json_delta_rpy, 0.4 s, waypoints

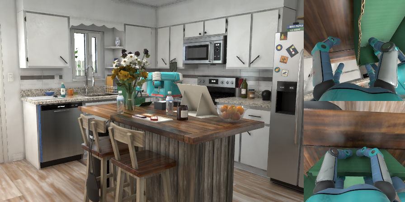R 470 -136 963, 1 -1 -100, -70 71 -2, 12, tips 0 -15 119, 15 0 119, 0 11 119, -10 0 119. L 371 -92 1001, 21 -27 -94, 74 67 -3, 88, tips 0 51 123, 50 0 123, 0 -50 123, -53 0 123. Base. Camera 2311 2411 1340, -65 -75 -12, -75 66 0

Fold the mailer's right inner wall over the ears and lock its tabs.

{"right": {"position": {"x": -0.1, "y": -2.8, "z": 0.1}, "rotation": {"roll": 0.0, "pitch": 0.3, "yaw": -0.1}, "grip": 0.30, "thumb": {"thumb_x": 0.0, "thumb_y": -10.5, "thumb_z": 4.2}, "index": {"index_x": 11.4, "index_y": 0.0, "index_z": 5.4}, "middle": {"middle_x": 0.0, "middle_y": 17.0, "middle_z": 5.5}, "ring": {"ring_x": -17.0, "ring_y": 0.0, "ring_z": 5.4}}, "left": {"position": {"x": 0.7, "y": 5.6, "z": -19.9}, "rotation": {"roll": 3.5, "pitch": 2.7, "yaw": 0.6}, "grip": 0.70, "index": {"index_x": 1.0, "index_y": 0.0, "index_z": -0.1}, "middle": {"middle_x": 0.0, "middle_y": 0.0, "middle_z": -0.8}, "ring": {"ring_x": 32.0, "ring_y": 0.0, "ring_z": -2.0}}}
